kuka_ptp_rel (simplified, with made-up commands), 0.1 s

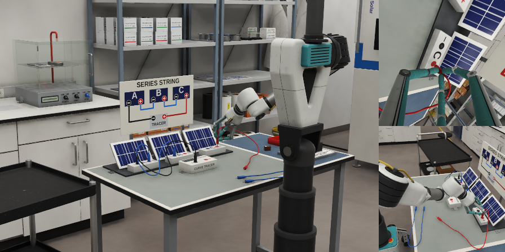R joints 76 60 -115 97 18 -40 95, 705 -386 87, 68 -10 -72, 71 -14 69, 8, tips 0 -16 199, 7 2 199, -8 3 199. Torso joints 467. Base. Camera -960 1460 687, 69 -69 -22, -70 -71 1

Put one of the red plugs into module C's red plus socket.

PTP_REL {A1 0.09, A2 -0.07, A3 -0.14, A4 -0.23, A5 0.04, A6 0.21, A7 0.03}
GRIP(5.2)
